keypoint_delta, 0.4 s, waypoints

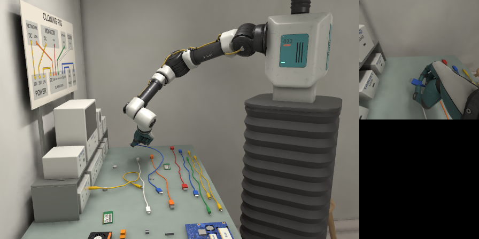R -209 400 1283, -48 86 18, 34 -1 94, 4, tips 18 33 106, 18 60 108, 7 45 63, -10 43 55, -23 42 51. Base. Camera 470, 0 21 98, 100 0 0

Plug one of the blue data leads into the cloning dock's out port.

R499501503502501504499501495t501506496i502491495m500500500r500500501l500500500 B481482587
